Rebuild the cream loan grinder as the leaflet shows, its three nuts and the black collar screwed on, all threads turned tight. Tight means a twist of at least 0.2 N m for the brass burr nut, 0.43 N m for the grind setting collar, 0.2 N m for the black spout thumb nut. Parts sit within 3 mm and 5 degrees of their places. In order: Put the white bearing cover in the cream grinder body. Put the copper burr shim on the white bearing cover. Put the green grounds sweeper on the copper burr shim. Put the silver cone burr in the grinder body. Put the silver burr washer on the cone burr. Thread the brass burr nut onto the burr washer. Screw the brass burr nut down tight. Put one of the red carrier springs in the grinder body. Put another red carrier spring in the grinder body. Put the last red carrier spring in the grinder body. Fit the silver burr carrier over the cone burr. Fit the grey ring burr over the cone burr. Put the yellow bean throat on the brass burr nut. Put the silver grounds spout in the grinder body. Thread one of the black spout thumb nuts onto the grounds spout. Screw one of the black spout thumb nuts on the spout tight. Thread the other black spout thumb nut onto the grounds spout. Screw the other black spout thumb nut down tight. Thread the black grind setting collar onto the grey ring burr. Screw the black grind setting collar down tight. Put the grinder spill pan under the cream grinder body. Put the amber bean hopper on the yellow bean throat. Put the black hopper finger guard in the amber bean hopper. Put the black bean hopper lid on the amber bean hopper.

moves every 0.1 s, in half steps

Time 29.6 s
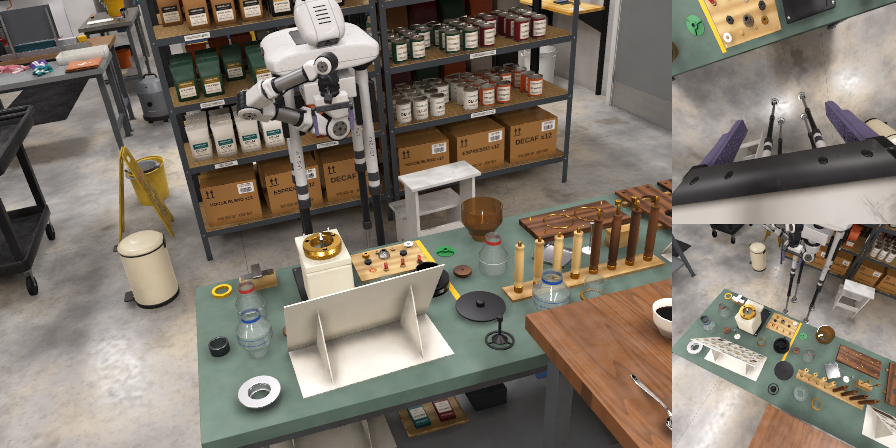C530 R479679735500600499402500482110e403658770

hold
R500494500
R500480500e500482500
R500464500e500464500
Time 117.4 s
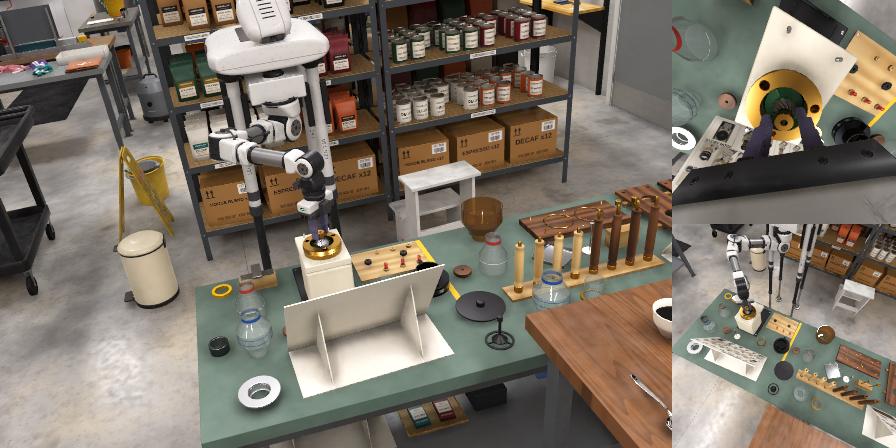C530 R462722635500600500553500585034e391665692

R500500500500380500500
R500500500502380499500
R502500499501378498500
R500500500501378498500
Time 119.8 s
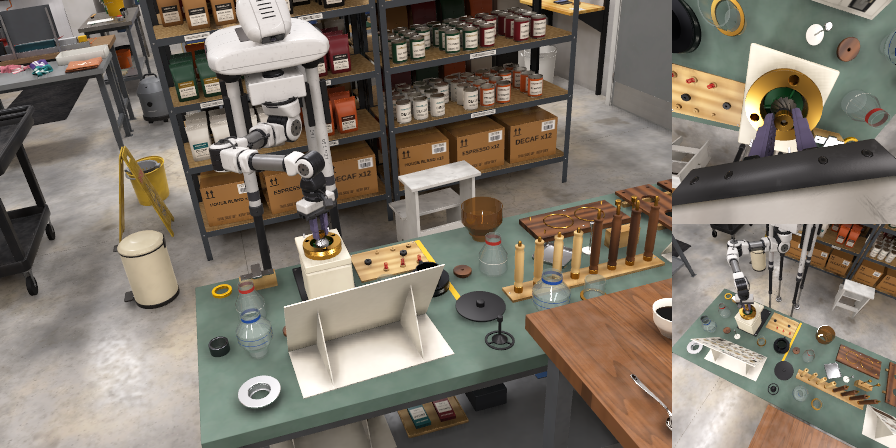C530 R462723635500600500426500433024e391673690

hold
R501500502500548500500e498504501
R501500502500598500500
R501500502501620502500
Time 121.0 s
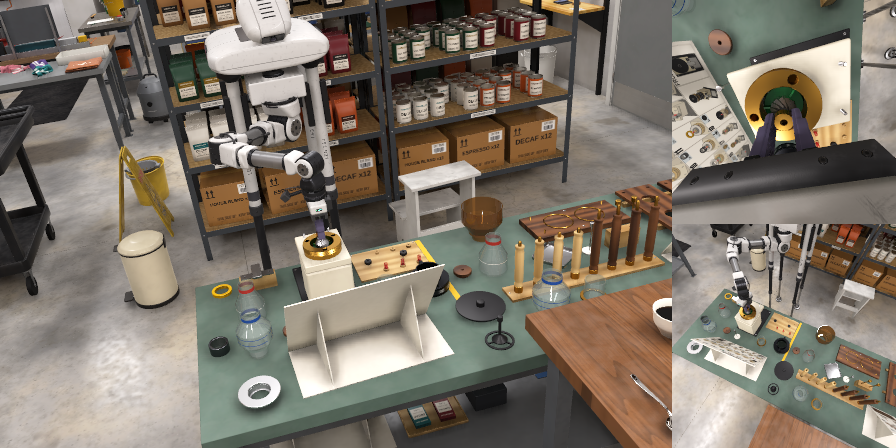C530 R462723635501600500492500600023e391668691

R501500502501620504500e501492502
R501500502501620504500
R501500502501622504500
R501500502501622502500
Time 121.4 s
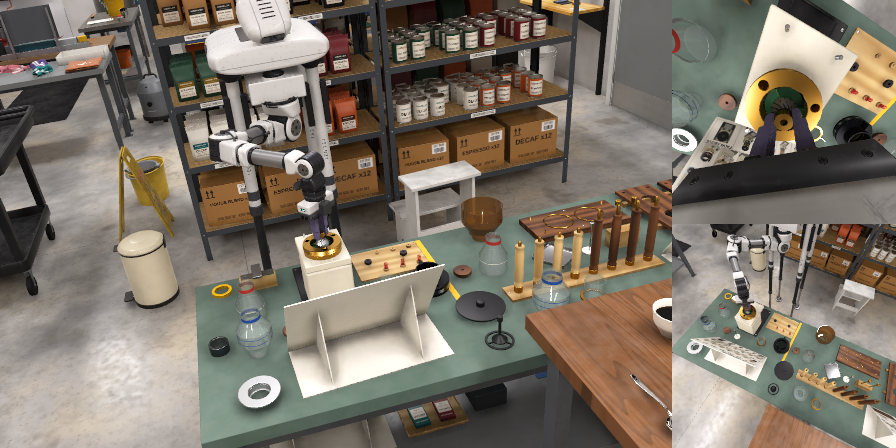C530 R462723635500600500572500570023e391666691

R501500502501622502500
R501500502501620502500
R501500502501620502500
R501500504501622504500
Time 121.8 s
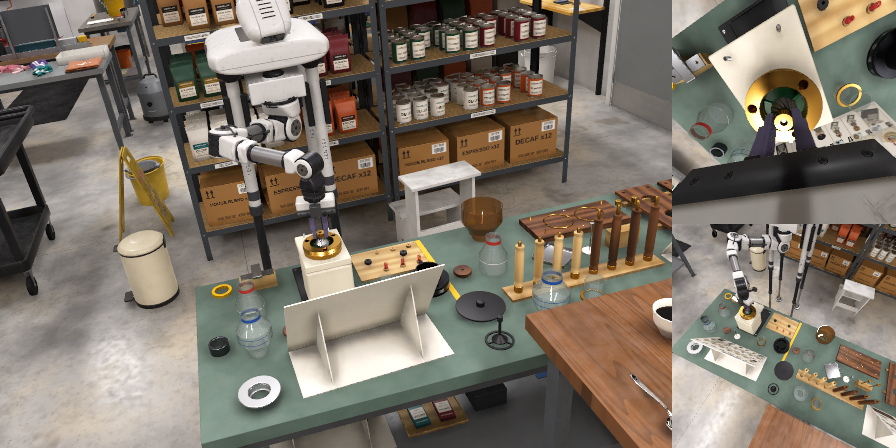C530 R462723635501600500599499489023e391663692

R501500504501622504500
R501500504501622504500
R501500504501622504500
R501500504501622504500
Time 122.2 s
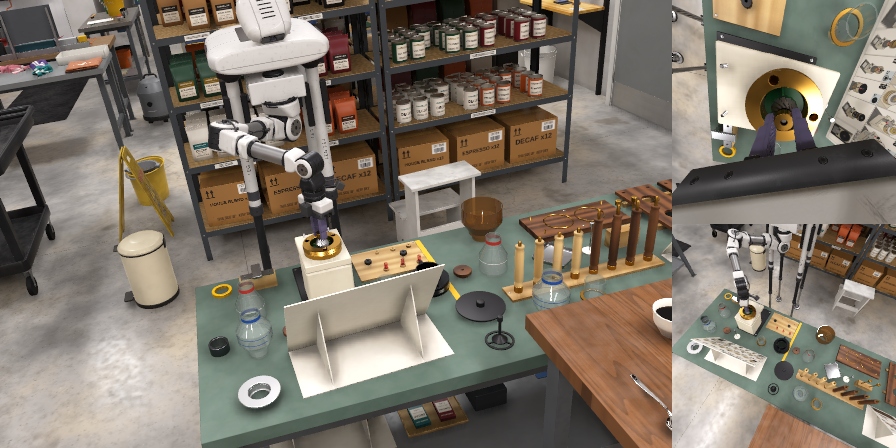C530 R462723635500600499554499416023e392658693

R501500504501620502500
R501500504501620502500
R501500502502614501511e509484501
R501500502502574501500
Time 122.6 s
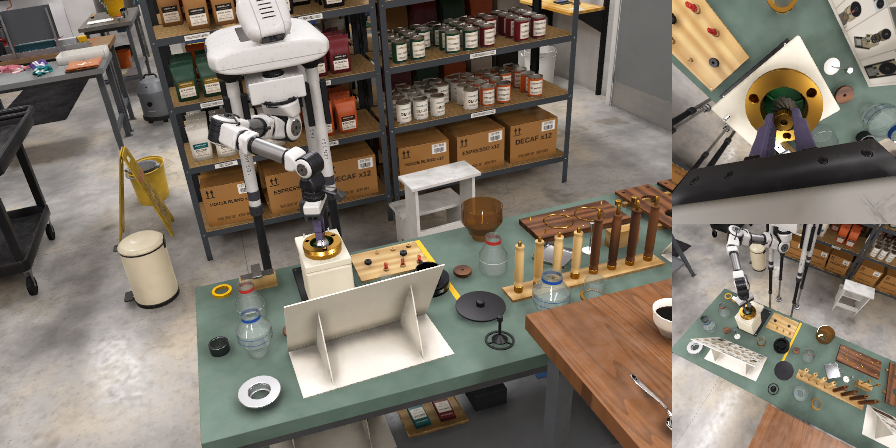C530 R462723635501600500475500403023e394653694

hold
hold
R500500500501492502500
R500500500500452500500
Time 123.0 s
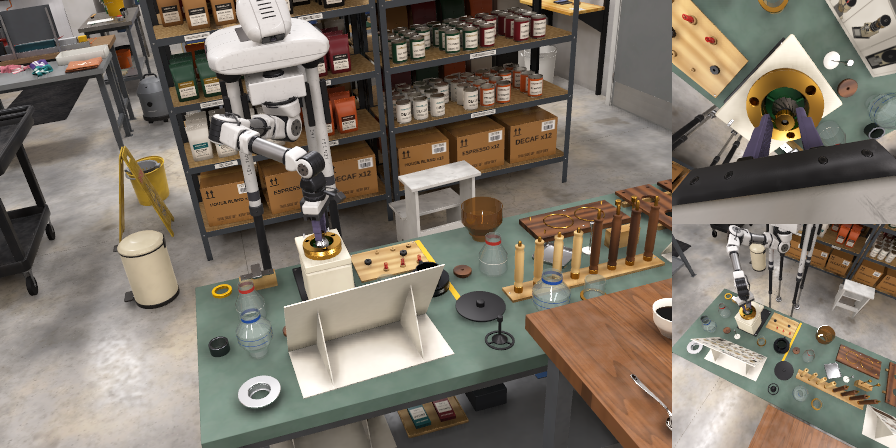C530 R463723635500600500476500403034e394653694

R500498500499406498500
R500498500501382498500
R500498500502378499500
R500500500500378500500
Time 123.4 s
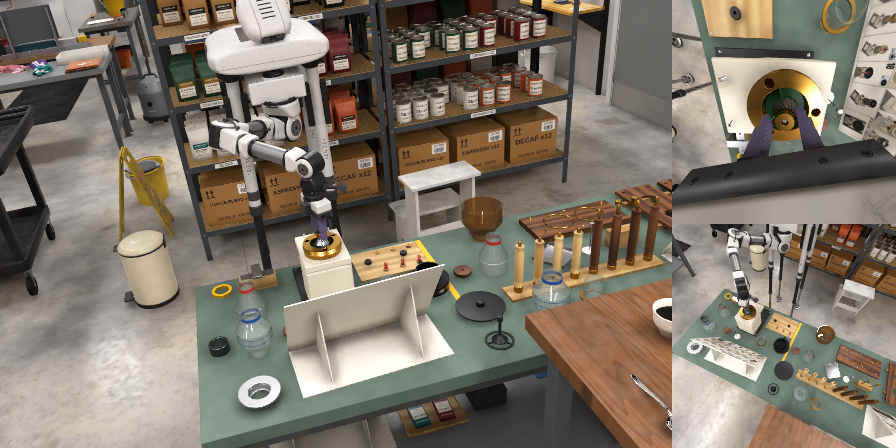C530 R463722635500600500556500417034e393657693

R500500500499378498500
R500500500499378498500
R500500500501380498500
R500500500501380498500
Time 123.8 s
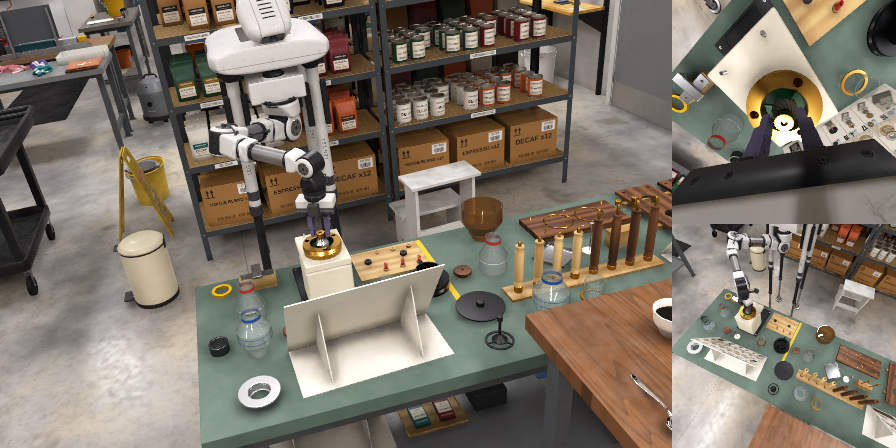C530 R462722635500600500600500491034e392661692

R500500500499378498500
R500502500499378498500
R500504500500386500466
R502502499500428500500
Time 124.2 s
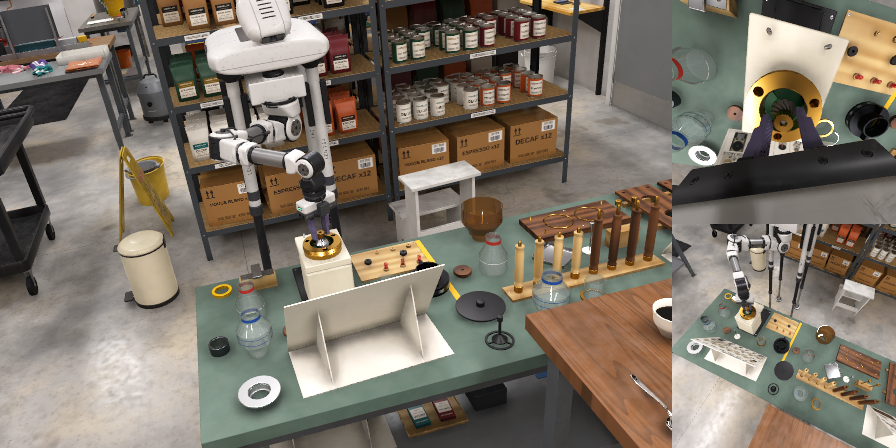C530 R462723635500600500574500567033e391665691

R502500499500472500500
hold
hold
hold
R502500501500538500500
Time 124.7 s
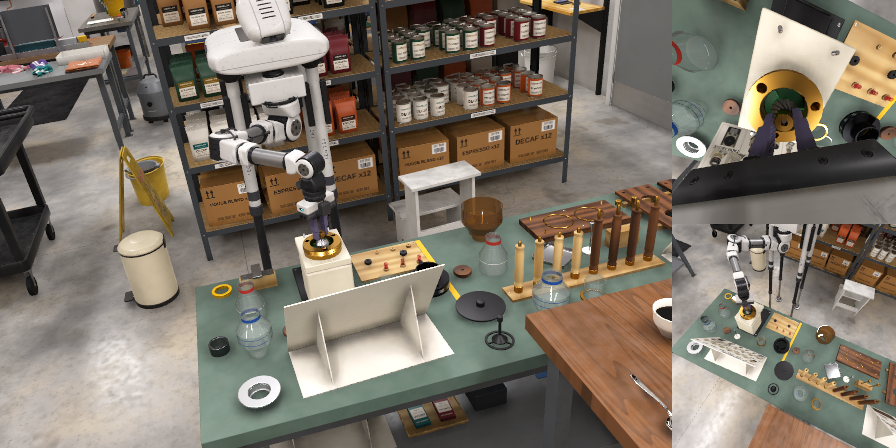C530 R462723635499600500570501571024e391665691

R502500501500576500500
R501500502500592500500
R501500502500594500500e499494502
R501500502500596500500
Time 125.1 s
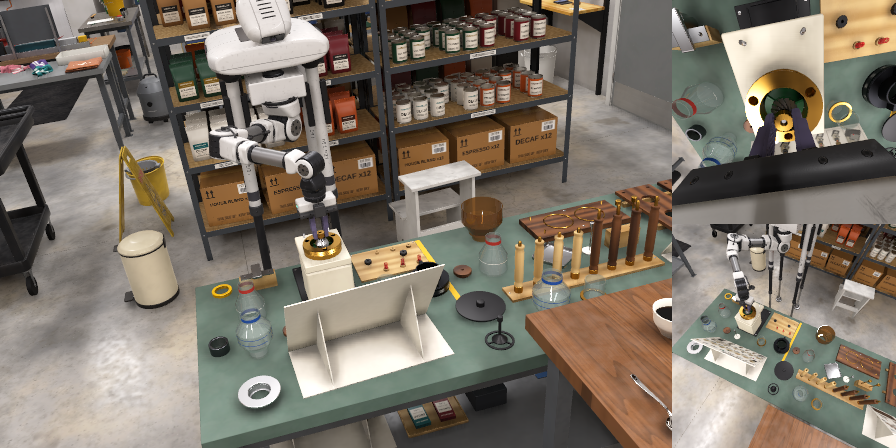C530 R462723635500600500598500520023e392663692

R501500502501596502500
R501500502501596502500
R501500502501590502500
R501500502501558502500
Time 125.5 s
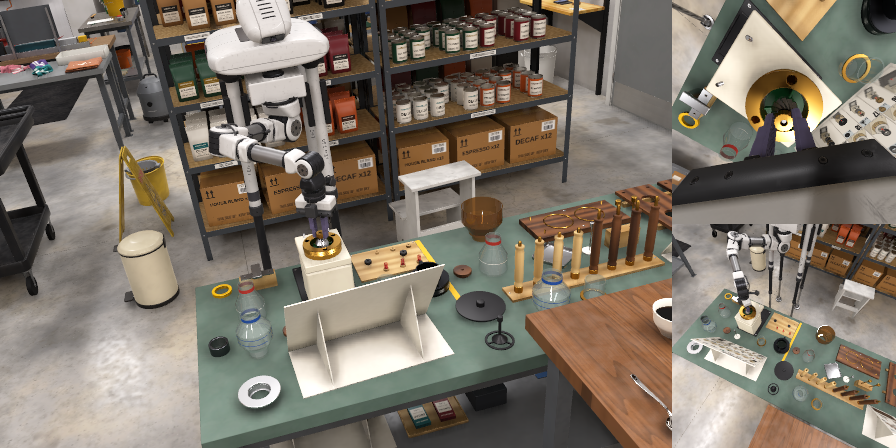C530 R462723635500600500590500456023e392661692

R501500502501524502500
hold
hold
R501500502501530502500
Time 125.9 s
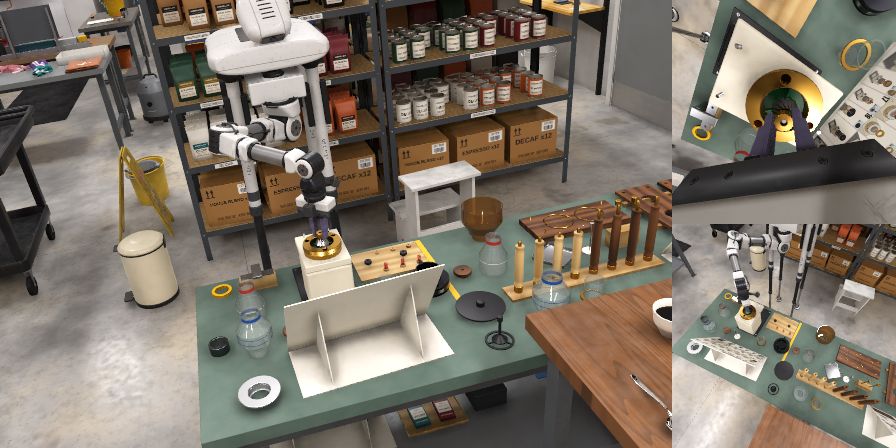C530 R462723635500600500585500447023e392660692

R501500502501552502500
R501500502501542502500
hold
hold
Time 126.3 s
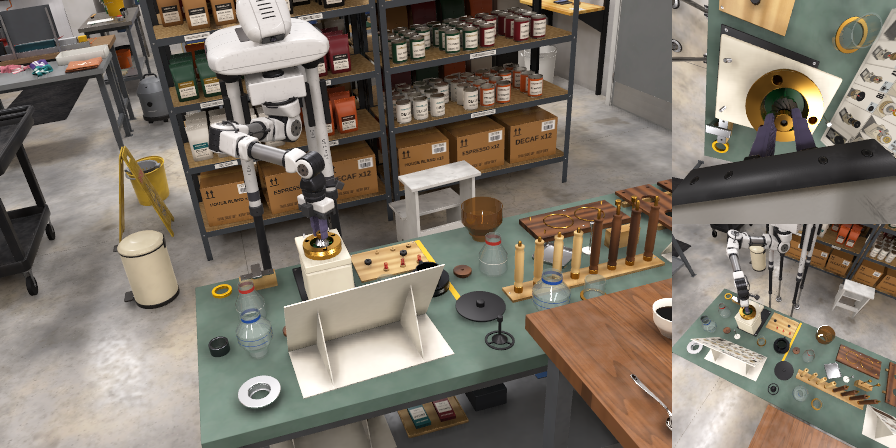C530 R462723635500600500570500429023e393659693

hold
R501500502500530500500
R501500502501552502500
R501500502501542502500
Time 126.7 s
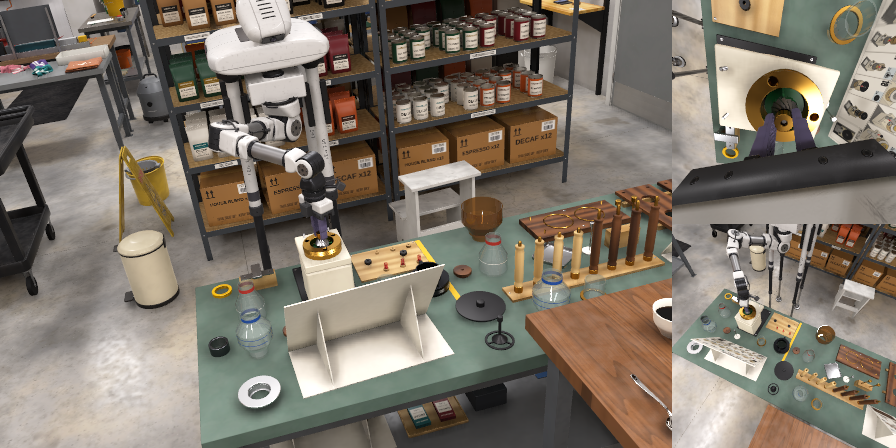C530 R462723635500600500556500417023e393658693

hold
hold
hold
R501500502500530500500
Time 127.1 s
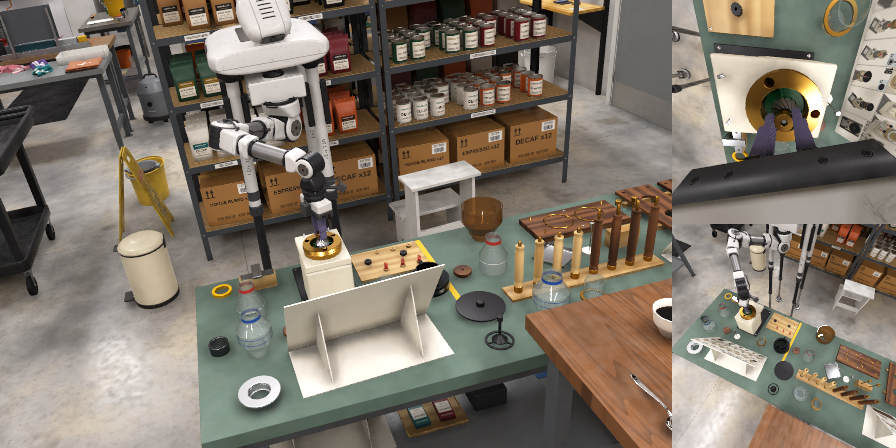C530 R462723635500600500551500414023e393657693

R501500502500552500500
R501500502501544502500
hold
hold
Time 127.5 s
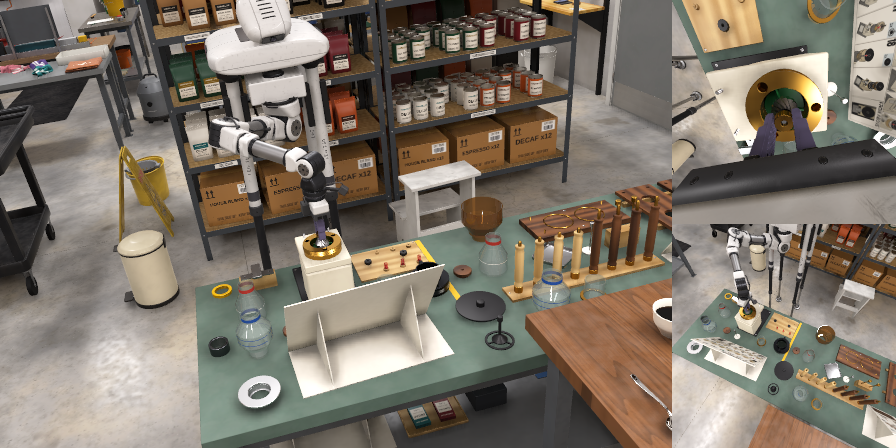C530 R463723635500600499529500404023e393656693

R501500502502504499500
R501500502502508499500
R501500502502530499500
R499500502502550499500
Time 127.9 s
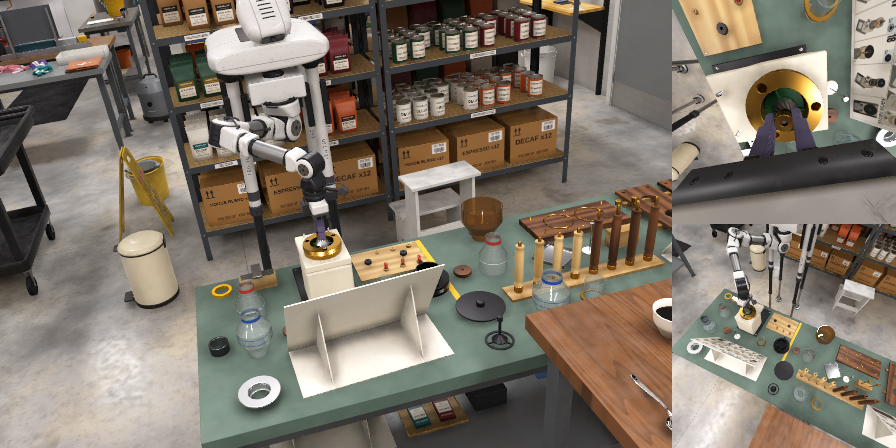C530 R463723635500600500521500402024e394655693

R498500501501542502500
hold
hold
hold
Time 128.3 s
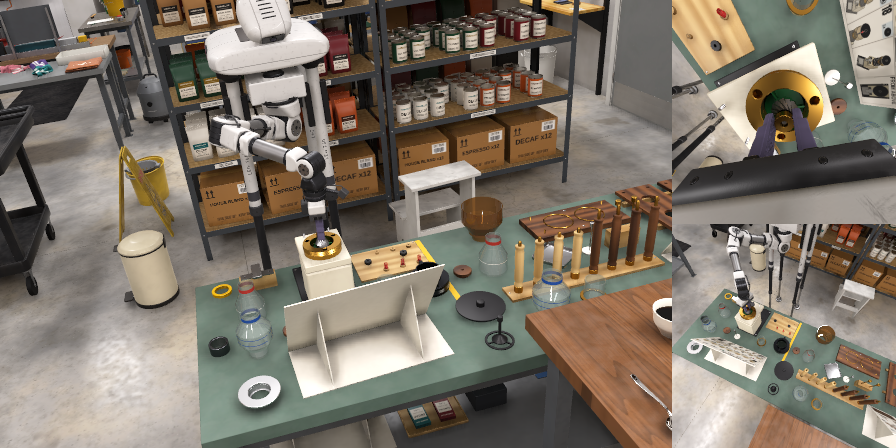C530 R463723635500600500504500400024e394654693

R499500502502502499510
hold
hold
hold
hold
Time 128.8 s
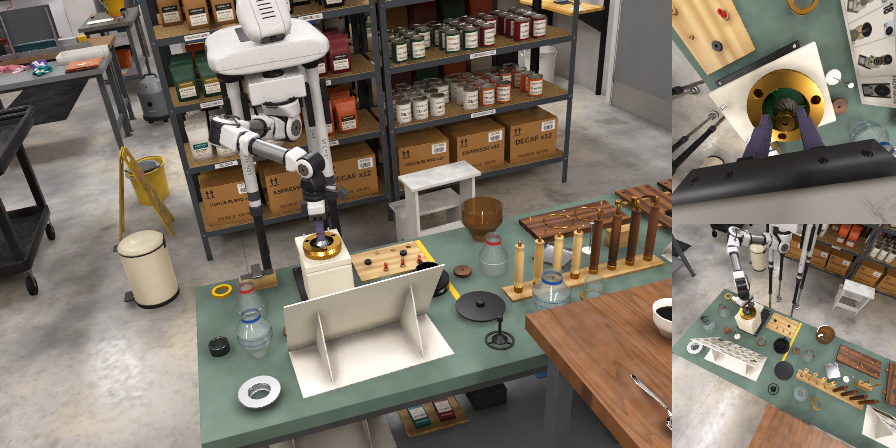C530 R463723635500600500504500400034e394654693

hold
R499494498
R499480498
R500462500500496500500
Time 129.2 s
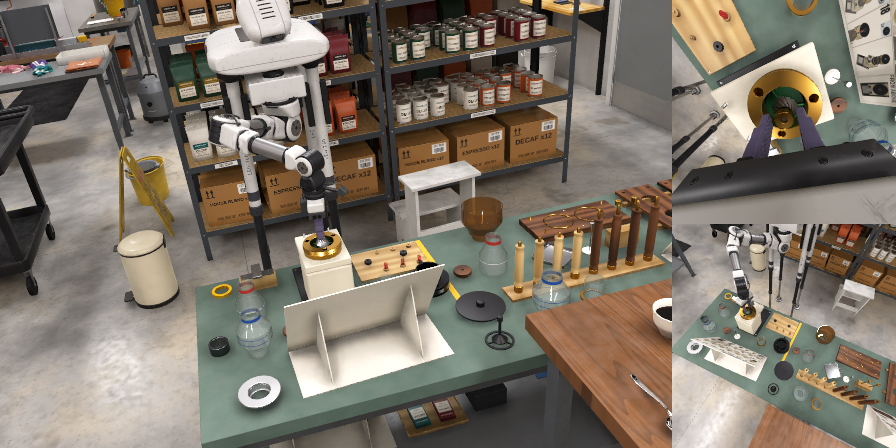C530 R463720635500600500504500400034e394654693

R503444503500490500500
R510444505500472500490e503488503
R520462511500446500500
R528492516500424500500
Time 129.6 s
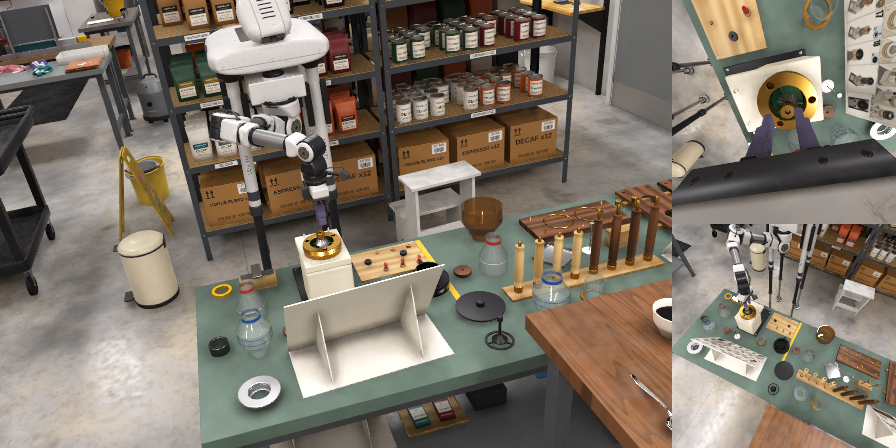C530 R465711637500600500531500405025e395651694

R534514521499406498500
R536526522501398498500
R539530524501396498500
R539532524500394500500
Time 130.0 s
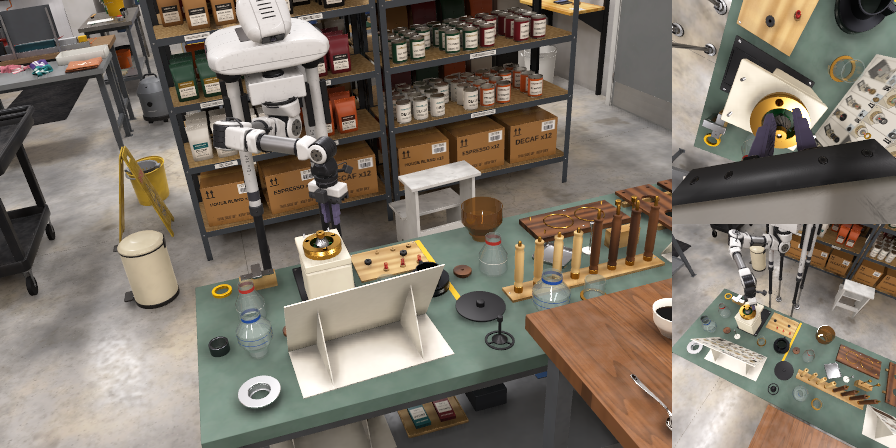C530 R473716642500600500587500451024e397656691

R539532524500394500500
R539530524499396498500
R536530522501396498500
R536532522501394498500
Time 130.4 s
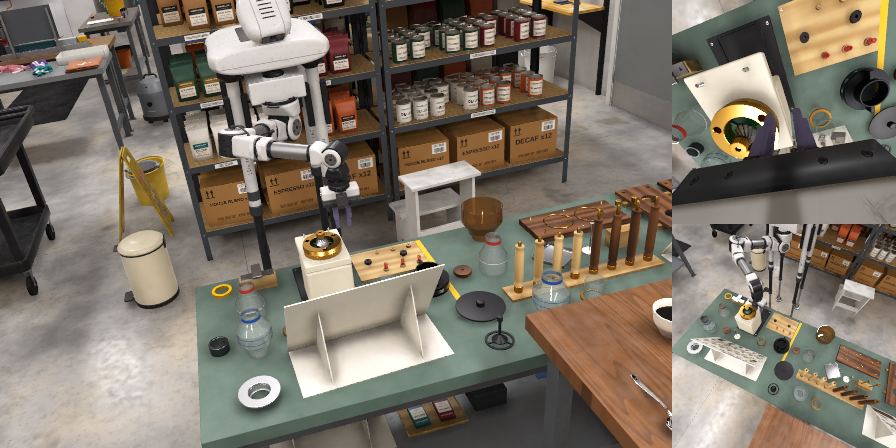C530 R481723646500600500597500526024e400663688

R538536522499394498500
R539538524499396498500
R539538524502396499500
R536538522502396499500
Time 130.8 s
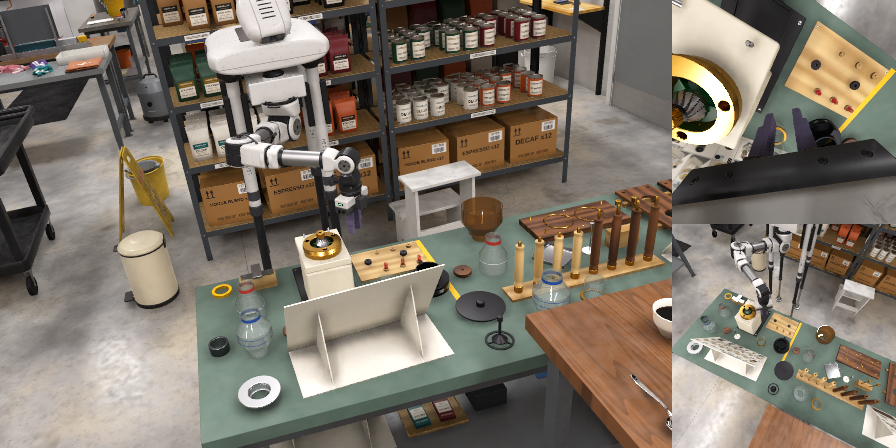C530 R489731651500600500552500585024e405669685

R536540522501394498500
R536540522499394498500
R539540524499396498500
R539540524499396498500
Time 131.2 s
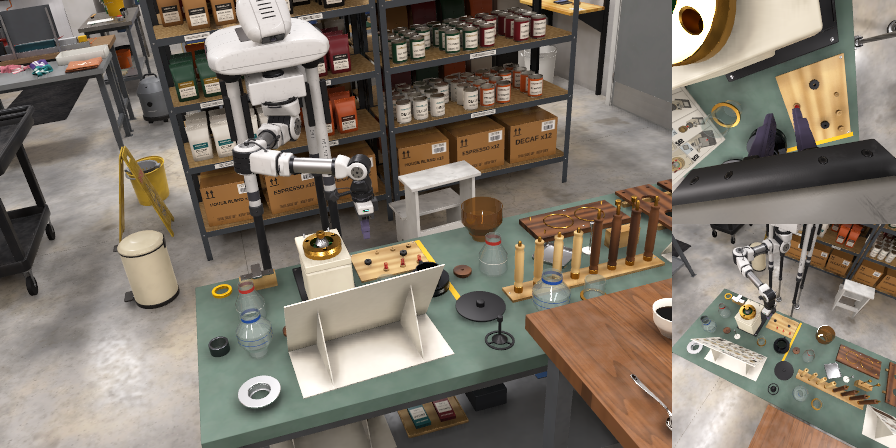C530 R497739656500600500478500598024e410675683

R539540524501394498500
R536538522502394499500
R536538522502396499500
R536542522499402498500
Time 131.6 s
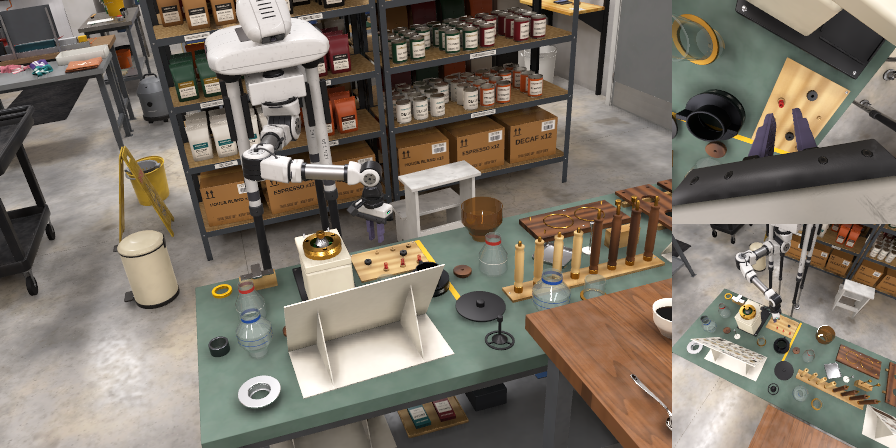C530 R505747661500600500417500555024e417680682

R533550519499410498500
R526558515499430498500e520538498
R516566510502456499500
R506562506500478500500
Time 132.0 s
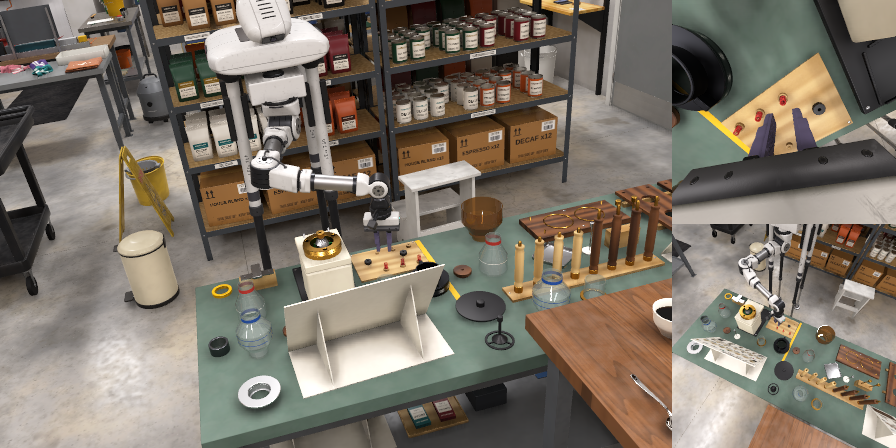C530 R510760664500600501401500514024e421687681

R502546501
R500528500
hold
hold
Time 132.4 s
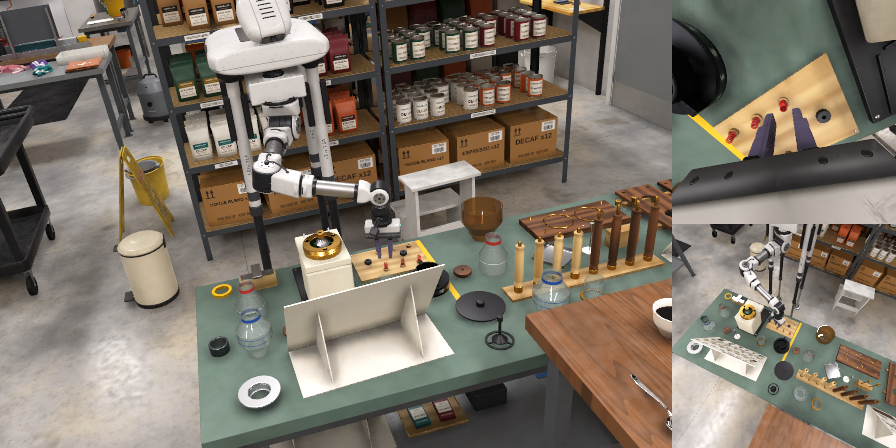C530 R510765664500600500401500513024e422690681

hold
R500504500
R499512498
R499520498
R501524498
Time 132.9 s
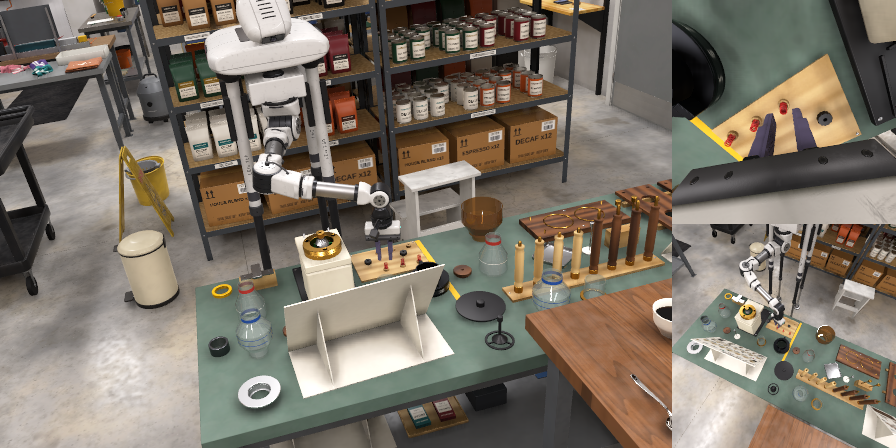C530 R510768663500600500401500513024e422691681

R502524499
R500522500
R500518500
R500512500
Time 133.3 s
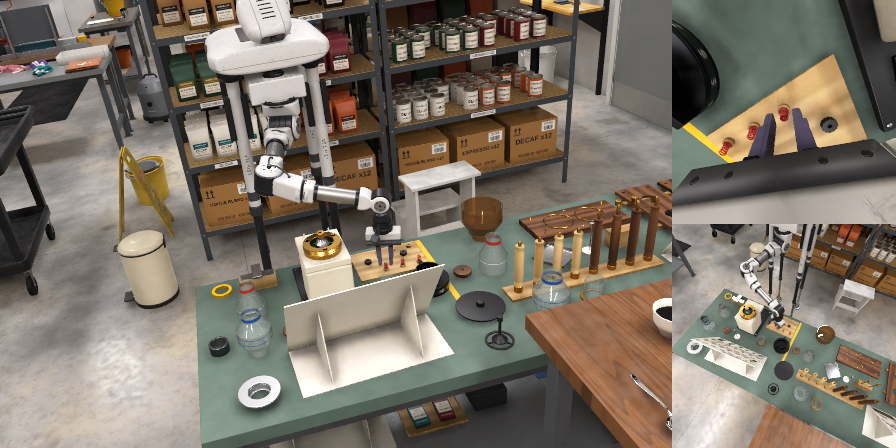C530 R510772663500600500401500513024e423694682

hold
hold
R500500500500500500476
hold
hold
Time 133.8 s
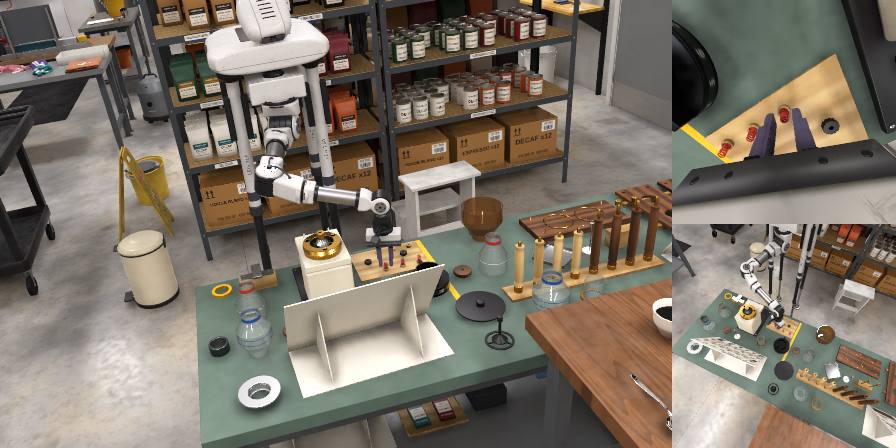C530 R510773663500600500401500513016e423694682

hold
hold
hold
hold
hold
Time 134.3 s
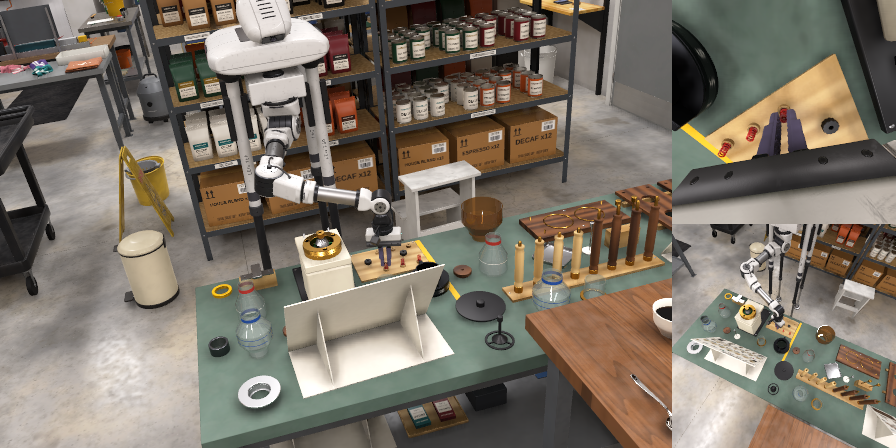C530 R510773663500600500401500513010e423694682

R499490498
R498476499
R490452495
R480434489
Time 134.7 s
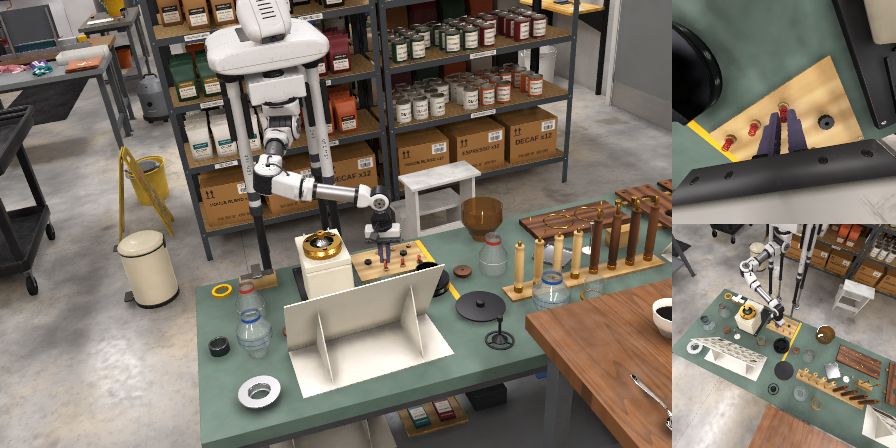C530 R509768663500600499401500513010e422691681

R465418481502498499500
R452412473502496499500
R444408469
R440408468501496502500
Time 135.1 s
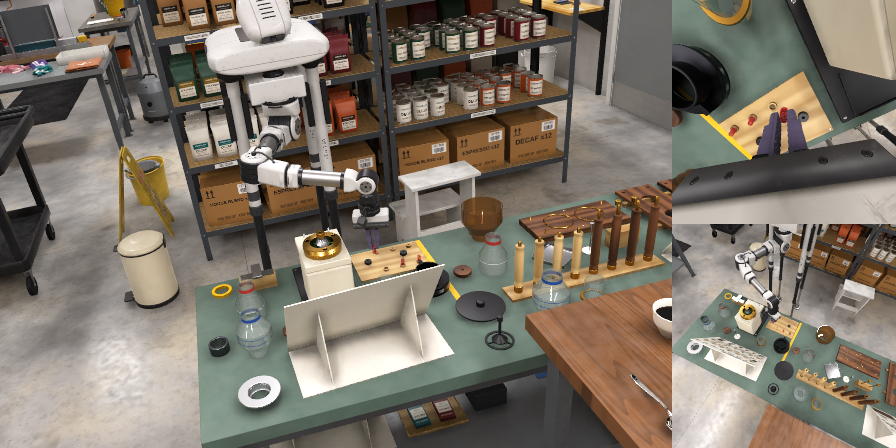C530 R500750658501600500401501511010e413681682

R438408469501496502500e452460513
R438408467500496500500
R439410466500496500500
R439412466501496502500
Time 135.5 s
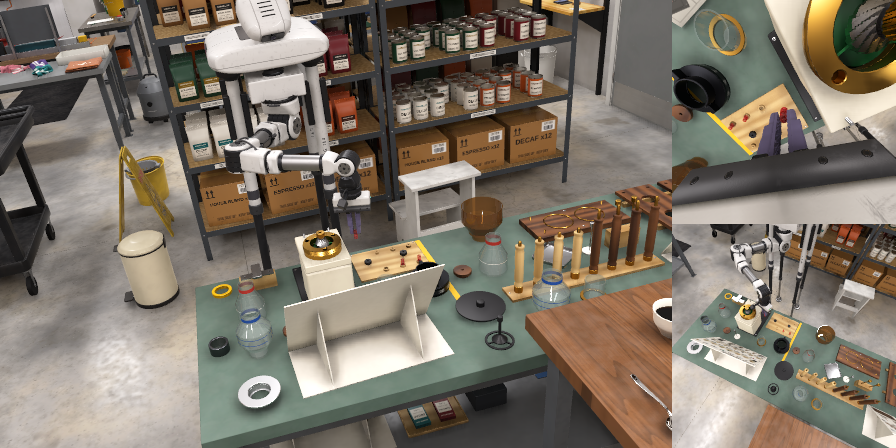C530 R487730651500600500400500508010e402672686

R438418467501496502500
R438432467500496500500
R445466471500496500500
R460500479
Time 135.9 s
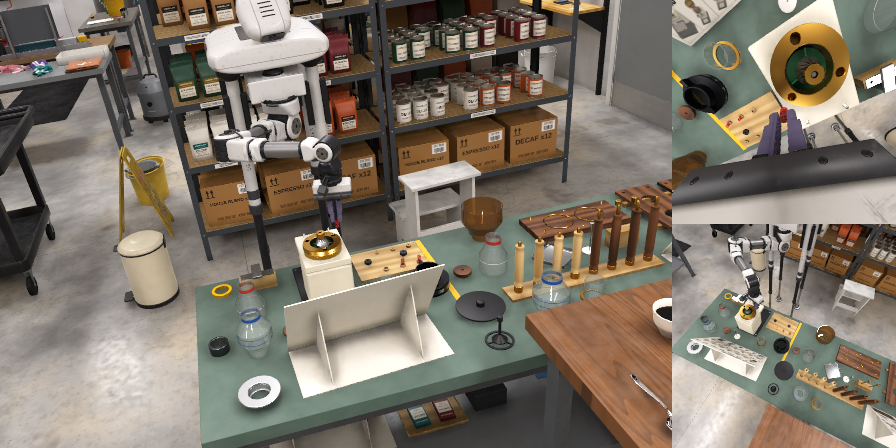C530 R474716645500600500400500505010e395666689

R479520487
R493524496
hold
hold
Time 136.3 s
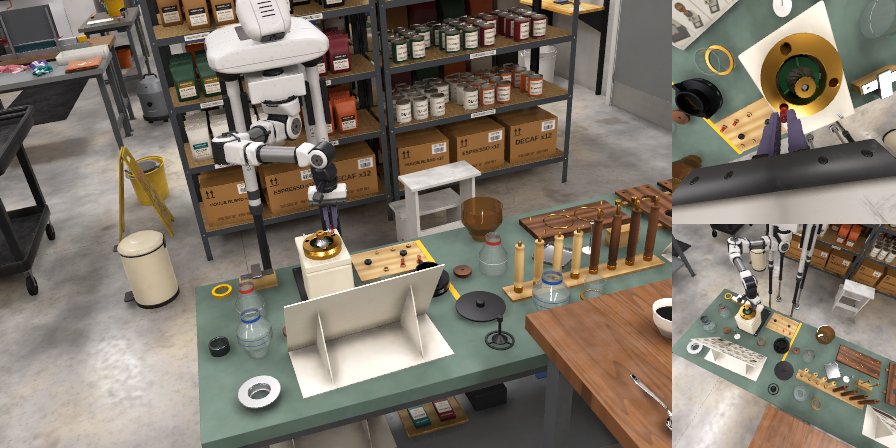C530 R471720643500600500400500504010e394668690

R500500500
hold
R500502500
R500502500
R500504500
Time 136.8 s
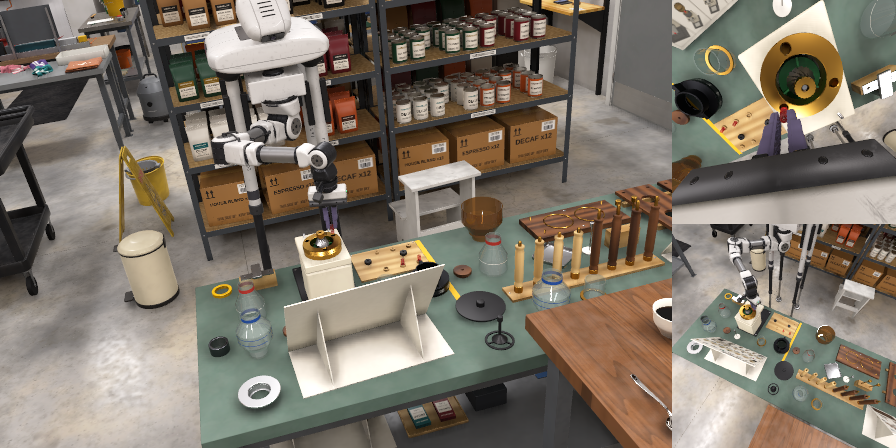C530 R471720643500600500400500504010e394668690

R500510500
R500514500
R500518500
R500522500
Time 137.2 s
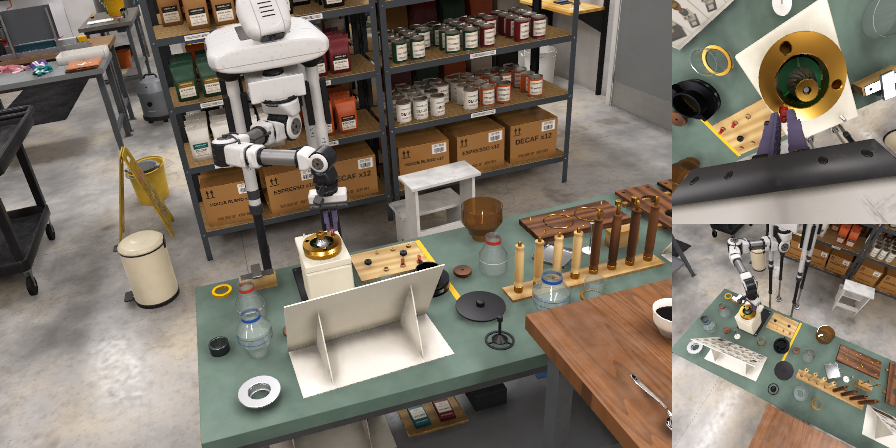C530 R471724643500600500400500504010e393669690

R500522500
R500518500
R500510500
R500506500
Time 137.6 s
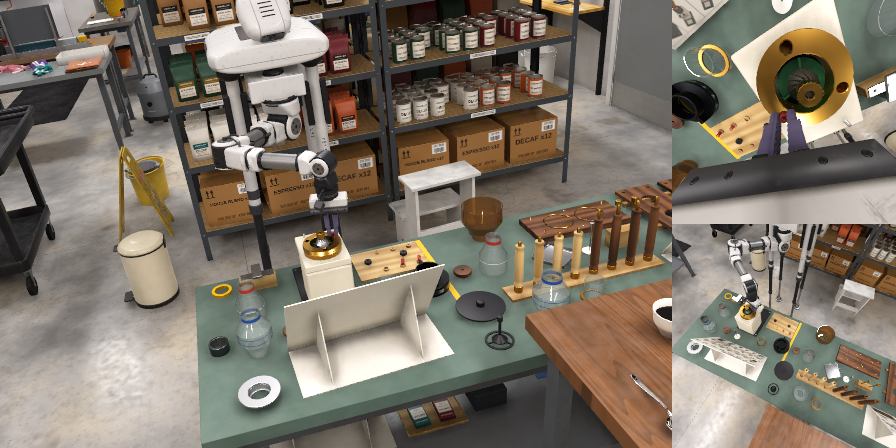C530 R471727643500600500400500504010e393671689

hold
hold
R500502500500500500510
hold
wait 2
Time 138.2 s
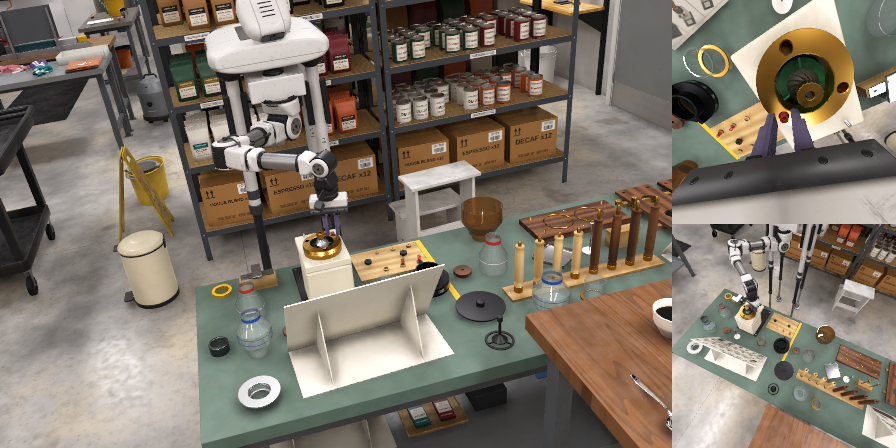C530 R471727643500600500400500504020e393671689

hold
hold
R500494500
R500484500
R505468503
